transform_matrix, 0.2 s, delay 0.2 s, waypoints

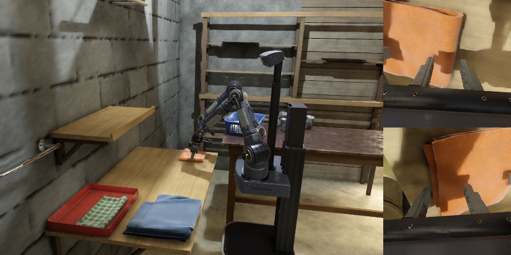R 466 -183 42, 24 22 -95, 1 97 23, 57. L 464 -36 41, 24 -27 -93, 1 96 -27, 44. Base. Camera 172 1816 770, 15 -95 -27, -99 -17 2
right matrix: -0.971 0.005 0.238 0.466 0.059 0.974 0.219 -0.183 -0.230 0.226 -0.946 0.042; gripper: 0.057
left matrix: -0.971 0.008 0.241 0.464 -0.059 0.961 -0.268 -0.036 -0.234 -0.275 -0.933 0.041; gripper: 0.044
base: 0.000 0.000 0.000

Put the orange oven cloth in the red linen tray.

right matrix: -0.971 0.003 0.239 0.466 0.058 0.973 0.223 -0.183 -0.232 0.230 -0.945 0.022; gripper: 0.060
left matrix: -0.970 0.008 0.241 0.464 -0.058 0.962 -0.268 -0.036 -0.234 -0.274 -0.933 0.021; gripper: 0.043
